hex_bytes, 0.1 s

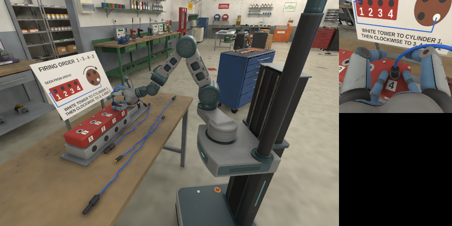R -335 440 939, -93 34 11, 31 65 69, 65, tips 0 -42 157, 42 0 157, 0 42 157, -42 0 157. Base. Camera 617, 0 49 87, 100 0 0

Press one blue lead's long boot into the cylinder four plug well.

8117EA7BE8008008009AA8008008008008008008007F380080D8007FD800800800
